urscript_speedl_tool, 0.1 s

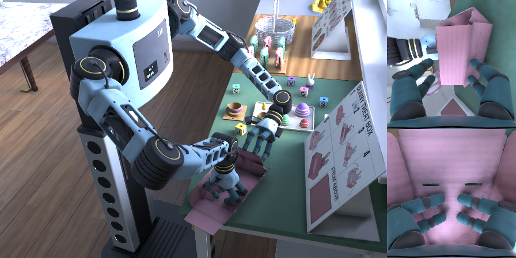R 38 916 837, 0 100 -1, -80 1 60, 18, tips 19 -17 107, 19 16 106, -19 16 106, -19 -17 106. L 138 826 939, -54 41 -73, 25 91 33, 66, tips 19 41 131, 19 -41 131, -19 -41 131, -19 42 131. Base. Camera 1648, -4 60 80, 100 7 0

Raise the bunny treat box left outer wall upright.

speedl(in_tool([0.000, 0.001, -0.013, 0.00, 0.00, 0.00]), a=5) # right
rq_move(206) # right
set_thumb([0.000, 0.000, 0.000]) # right
set_index([0.000, 0.000, 0.000]) # right
set_middle([0.000, 0.000, 0.000]) # right
set_ring([0.000, 0.000, 0.000]) # right
speedl(in_tool([-0.002, 0.065, -0.071, 0.00, 0.00, 0.00]), a=5) # left
rq_move(109) # left
set_thumb([-0.011, -0.007, 0.000]) # left
set_index([0.000, 0.000, 0.000]) # left
set_middle([0.000, 0.000, 0.000]) # left
set_ring([0.000, 0.000, 0.000]) # left
set_base([0.000, 0.000, 0.00])
